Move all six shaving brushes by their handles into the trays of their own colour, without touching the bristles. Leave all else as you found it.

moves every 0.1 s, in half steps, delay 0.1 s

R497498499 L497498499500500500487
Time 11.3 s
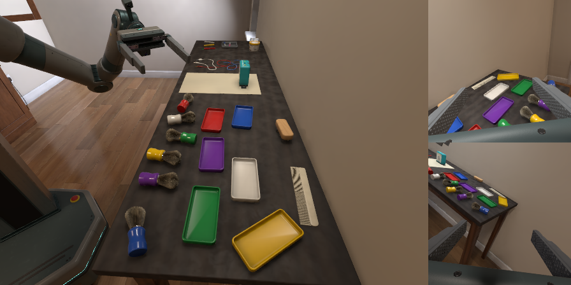C540 R390562250588531537545477414128e267596239 L468552395561524424422498437128e371595471

L496506498499500503500
L495518492497498507475
L492540484497496514500
L489560474497492521487
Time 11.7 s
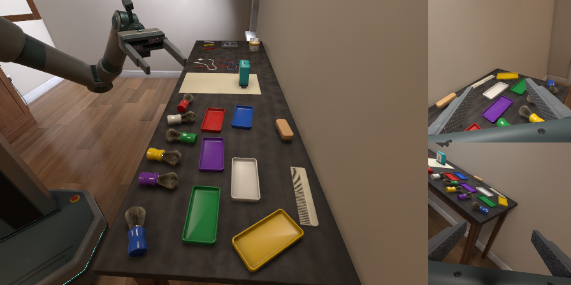C540 R390562250588531537545477414128e267595239 L468554393561525424423494436101e370596471

L486576466499490529500
L485580460505488535487
L484578458509486537500
L485574457514484538500
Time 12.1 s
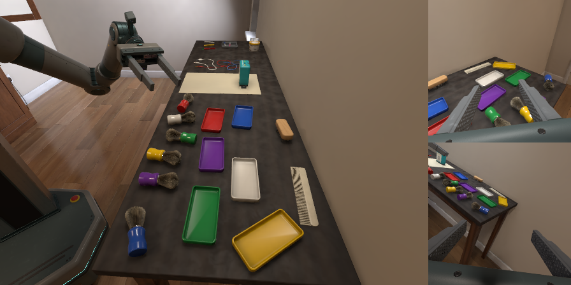C540 R390562250588531537545477413128e267595239 L466567387560536429429482432075e370597470

L485568457518484536500
L484560456520484537500
L483554457522484536500
L484548458526482534500
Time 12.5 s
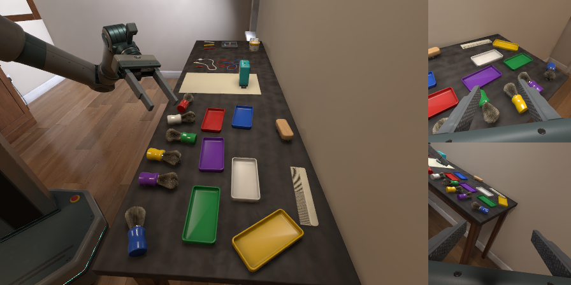C540 R390562250588531537545477413128e268595239 L464579380556556439441476423075e379592470

L484542458527482533500
L485538460528482530500
L485534460528482530500
L485530460530482529500
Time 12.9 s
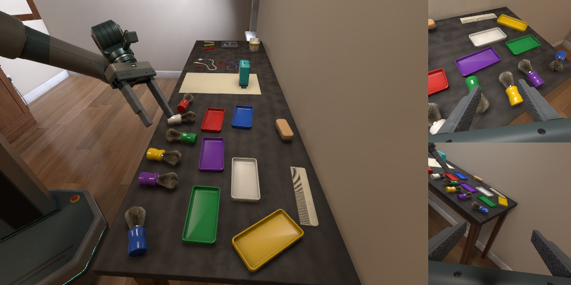C540 R390562250588531537545477413128e267595239 L462586373551573454454478414075e396582468

L485524465529484527500
L487520468526484524500e609390467
L489516474524486520500e594396465
L488512477522488517500
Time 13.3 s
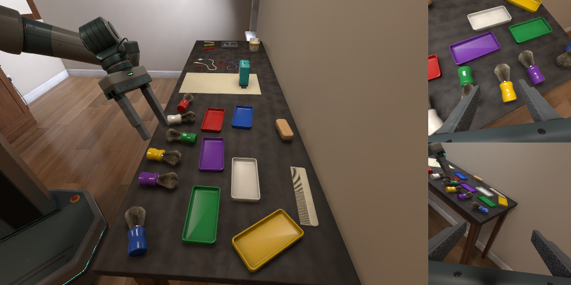C540 R390562250588531537545477413128e267595239 L460590367543586472465487407075e414565463

L490508480519490516500
L489506483519490516500
L491506482517492516500
L492504484515492512500e539502441
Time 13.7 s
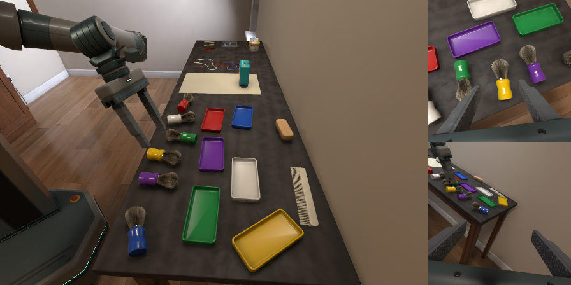C540 R390562250588531537545477413128e267595239 L459592364536592484472495404075e424557454

L494502487511494510500e527502457
Le516500473
hold
R497498502
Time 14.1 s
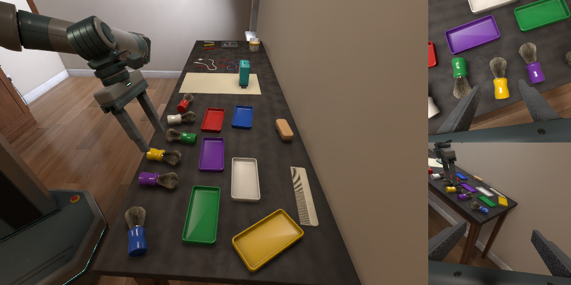C540 R390562250588531537545477414128e267595239 L458593362532594490474498403075e428557449

hold
L497498499
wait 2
L496496500
L494496501
hold
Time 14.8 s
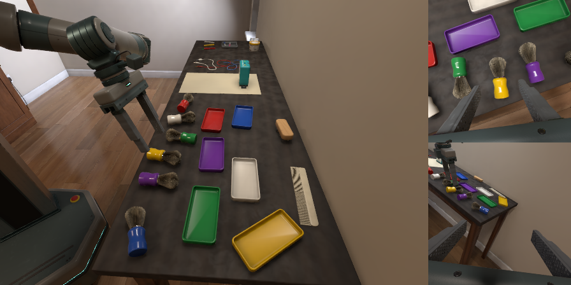C540 R390562250588531537545477414128e267596239 L458593362532594490474498403075e428557449

L496496500
hold
hold
L498498501500500500482
L498506501e499498503
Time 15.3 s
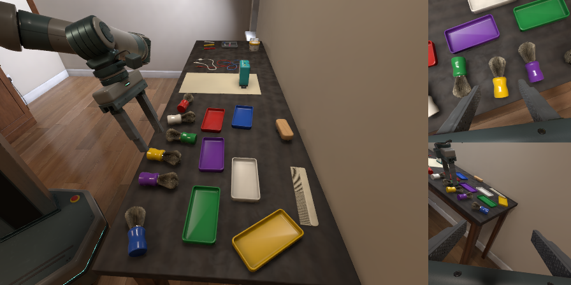C540 R390562250588531537545477414128e267595239 L458592362532594490474498403066e428557449

L500518500499502498500e498490508
L500536500e497486514
L502550499e494494513
L500556500
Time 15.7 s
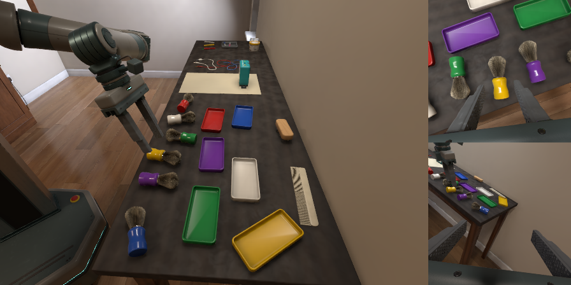C540 R390562250588531537545477414128e267596239 L458596362533594489474498404057e428555450

L500554500
L497544499
L497528499
L497514499
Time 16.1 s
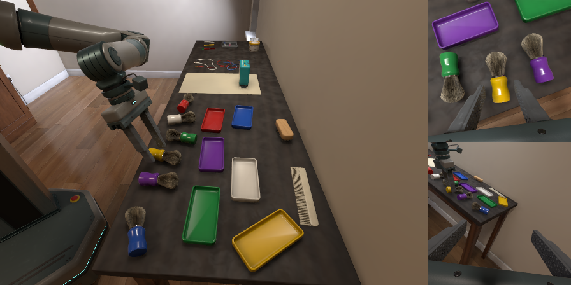C540 R390562250588531537545477414128e267595239 L458605362533594489473498404057e426556452

hold
hold
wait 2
L498496501500500500460
L498496501500500500460
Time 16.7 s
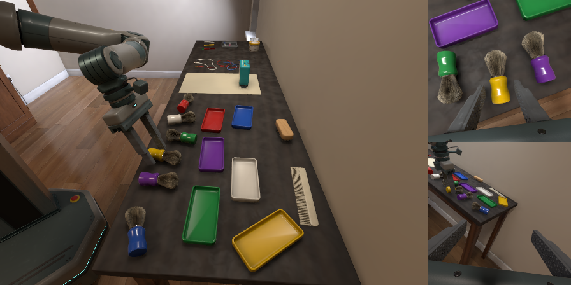C540 R390562250588531537545477414128e267595239 L458606362533594489473498404057e426557452

L498496501500500500460
L497498499500500500467
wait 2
L498488501
L497474502
